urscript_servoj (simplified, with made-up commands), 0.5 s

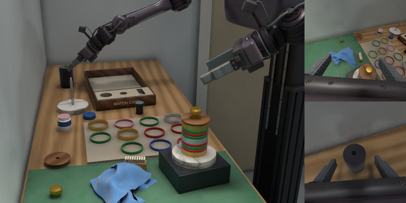R joints 9 62 -23 73 -15 -26 -99, 582 -595 102, 67 -36 -65, -47 -88 0, 88. L joints -20 47 43 122 -74 2 -123, 458 331 323, 67 -51 -54, -61 -79 -1, 110. Torso joints 822. Base. Camera 922 1054 587, -37 -85 -37, -91 40 0
right: servoj([0.1610, 1.0773, -0.4084, 1.2823, -0.2541, -0.4554, -1.7273])
right: rq_move(51)
left: servoj([-0.3425, 0.8185, 0.7566, 2.1328, -1.2905, 0.0376, -2.1418])
left: rq_move(0)
set_torso([0.822])
set_base([0.000, 0.000, 0.0000])

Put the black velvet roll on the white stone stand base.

right: servoj([0.3848, 0.8975, -0.5145, 0.9438, -0.2102, -0.3408, -1.9024])
left: servoj([-0.3441, 0.8168, 0.7596, 2.1346, -1.2917, 0.0384, -2.1421])
set_base([0.000, 0.000, 0.0002])
